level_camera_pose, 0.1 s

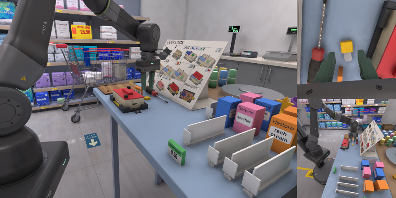R 2 204 748, 0 100 0, -70 0 -72, 38. Base. Camera 266, 1 33 94, 100 -3 0
R500551437500600500430500428038 B500500500

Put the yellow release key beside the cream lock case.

R500552437500600500431500428038
